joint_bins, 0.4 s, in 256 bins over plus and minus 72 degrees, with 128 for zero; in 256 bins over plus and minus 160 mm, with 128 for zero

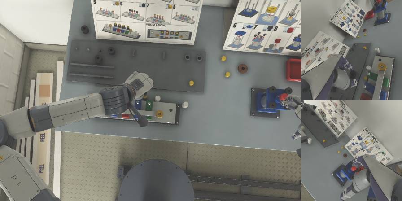R joints 87 95 -89 126 79 -53 17, 439 -373 234, 0 0 -100, 95 30 0, 96, tips 15 -12 123, 21 106 124, 4 106 125, -13 107 122, -28 104 102. L joints 85 51 -101 118 57 -48 40, 502 115 152, 0 0 -100, -77 64 1, 14, tips 15 -26 124, 16 -64 125, 7 -45 63, -10 -43 56, -22 -42 51. Torso joints 736. Camera 325 86 1078, 16 0 -99, 9 -100 1

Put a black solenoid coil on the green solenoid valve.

128 128 128 128 128 128 128 255 128 128 128 128 128 128 128 128 128 128 128 128 128 128 128 123 123 128 138 110 114 155 0 128 128 128 128 128 128 128 128 128 128 128 128 128 128 128 128
